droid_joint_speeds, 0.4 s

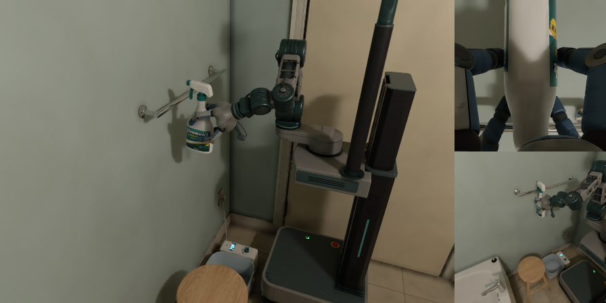R joints 3 -98 15 114 74 26 -1, 498 302 1087, 87 0 -49, 35 71 61, 71, tips 0 -48 157, 49 0 157, 0 42 157, -42 0 157. Torso joints 580. Camera 5 1286 1589, 32 -81 -49, -93 -36 0

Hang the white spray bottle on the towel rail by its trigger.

[0.04, 0.20, -0.03, -0.12, -0.10, -0.09, -0.19, 0.65, 0.000, 0.000, 0.000, 0.000, 0.000, 0.000, 0.000, 0.000, 0.000, 0.000, 0.000, 0.000, 0.000]
